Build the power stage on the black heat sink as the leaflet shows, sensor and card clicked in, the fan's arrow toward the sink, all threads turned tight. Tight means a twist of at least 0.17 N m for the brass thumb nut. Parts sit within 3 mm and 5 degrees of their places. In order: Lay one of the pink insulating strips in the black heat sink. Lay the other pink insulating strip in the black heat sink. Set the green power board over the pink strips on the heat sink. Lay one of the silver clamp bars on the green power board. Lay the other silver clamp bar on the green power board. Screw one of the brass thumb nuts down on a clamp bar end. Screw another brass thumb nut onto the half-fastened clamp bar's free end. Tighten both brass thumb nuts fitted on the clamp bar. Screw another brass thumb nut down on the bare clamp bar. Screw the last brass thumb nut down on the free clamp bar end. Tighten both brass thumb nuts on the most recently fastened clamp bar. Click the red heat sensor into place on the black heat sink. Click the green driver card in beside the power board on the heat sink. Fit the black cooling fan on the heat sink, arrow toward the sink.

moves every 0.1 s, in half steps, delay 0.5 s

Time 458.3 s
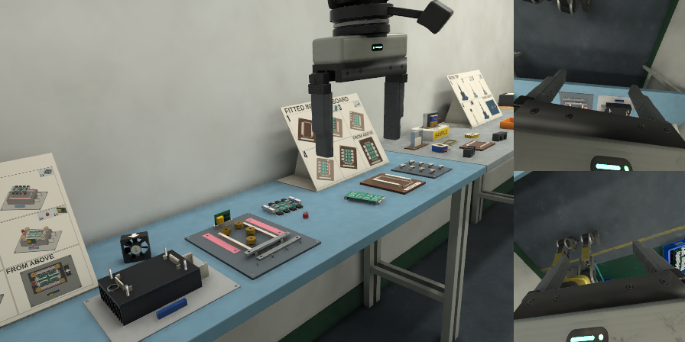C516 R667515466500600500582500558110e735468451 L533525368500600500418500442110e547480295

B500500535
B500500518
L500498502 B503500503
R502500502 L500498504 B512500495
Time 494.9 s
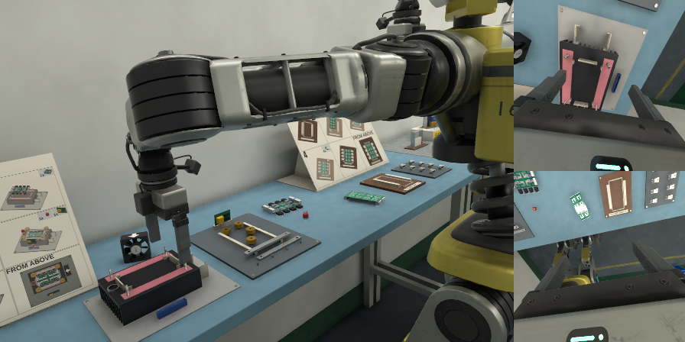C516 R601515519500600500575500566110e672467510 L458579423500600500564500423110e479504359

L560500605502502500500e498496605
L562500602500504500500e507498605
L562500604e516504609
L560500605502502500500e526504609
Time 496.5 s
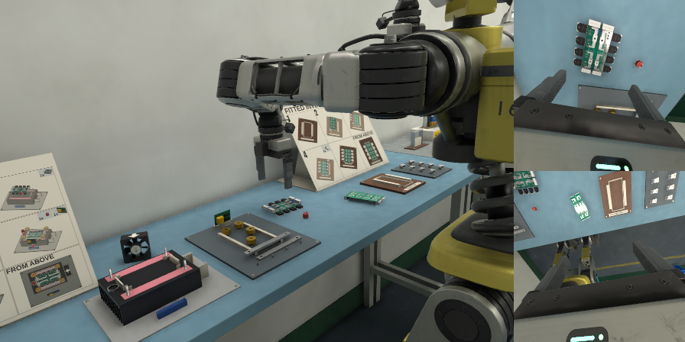C516 R601515519500600500575500566110e672467510 L511583512500600499558499418110e500510446

hold
hold
L499518496500502500500
L499536494
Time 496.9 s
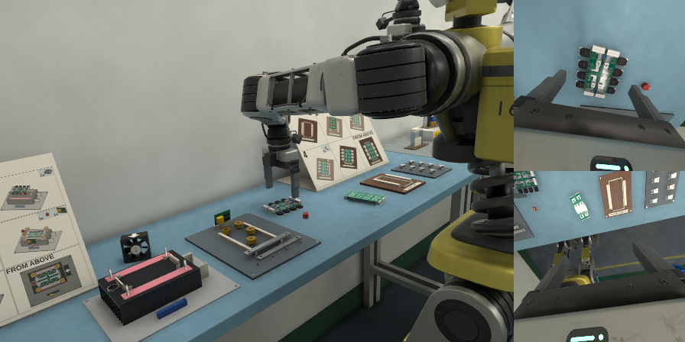C516 R601515519500600500575500566110e672467510 L514592517500600499558500418110e505516449

L499538496
L500528498
L500522500
L500516500
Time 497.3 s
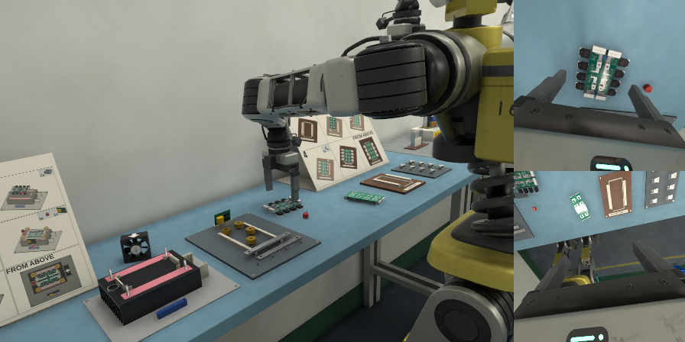C516 R601515519500600500575500566110e672467510 L513594517499600500557500418110e505517449

L500508500
hold
hold
L500500500500500500476
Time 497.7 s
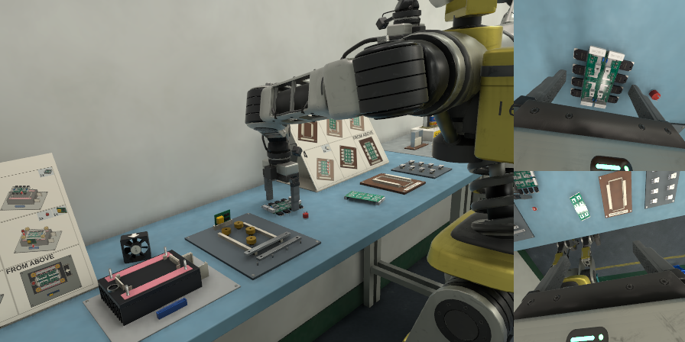C516 R601515519500600500575500566110e672467510 L513601516500600499557500418110e506521449

hold
hold
hold
L500496500
L500476500e491478496
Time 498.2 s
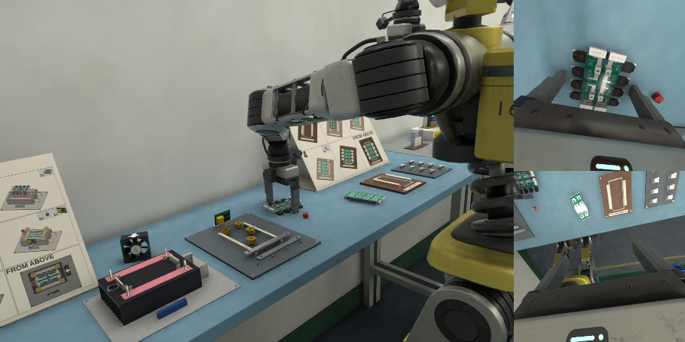C516 R601515519500600500575500566110e672467510 L513602516500600500557500418110e507522449

L497448497e477462491
L487424480e458444479
L475414463500498498500
L456426438500496498500
L441448417
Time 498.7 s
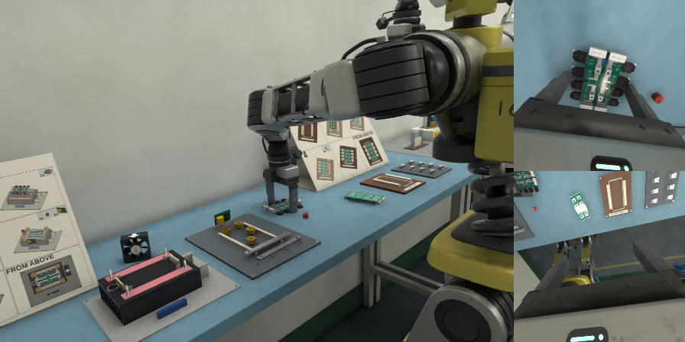C516 R601515519500600500575500566110e672468510 L513601516500600499557500418095e506520449

L432474403498498500500e429466410
L430492397498496500500
L430498397
L428500398500498500500
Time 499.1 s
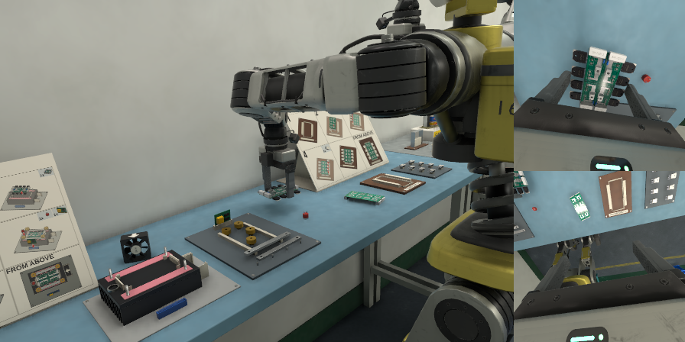C516 R601515519500600500575500566110e672467510 L510587512499600500557500418095e498511444

L428502398500496500500e465488395
L428500398
L430500397498498499500
L430500397498498499500
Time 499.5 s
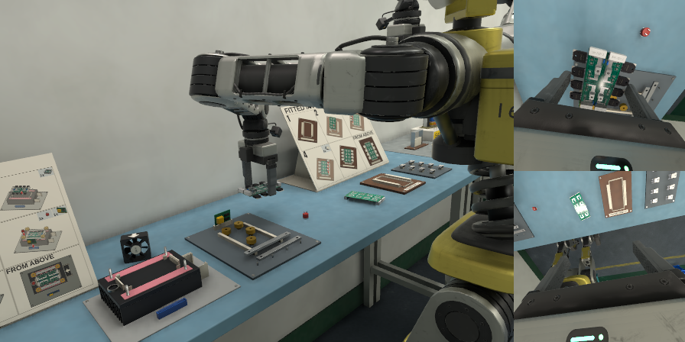C516 R601515519500600500575500566110e672468510 L495580490500600500560500420095e479503419

L431500399498496500500e498496406
L431500399
L429500400500498500500
L431500399500496500500
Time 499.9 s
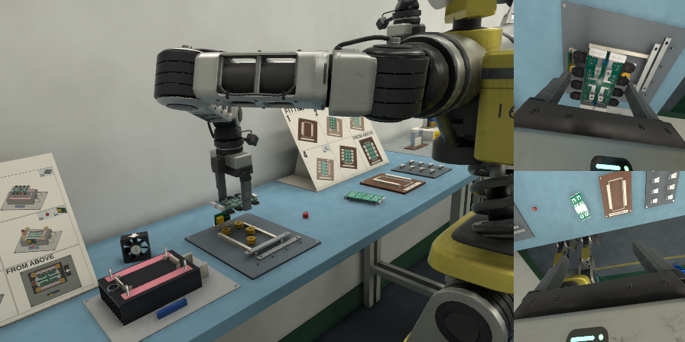C516 R601515519500600500575500566110e672468510 L479580467500600501561501421095e473502396

L434500403
L437504410498498500500
L447510424498498500500
L456514438
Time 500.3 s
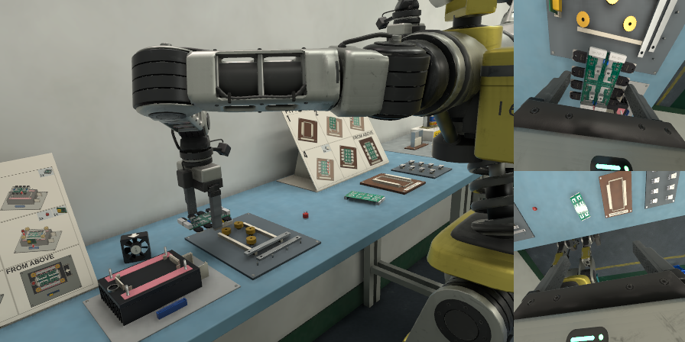C516 R601515519500600500575500566110e672468510 L463580445500600500563500422095e474503375

L472520459500498500500
L485524479
L494516493
hold
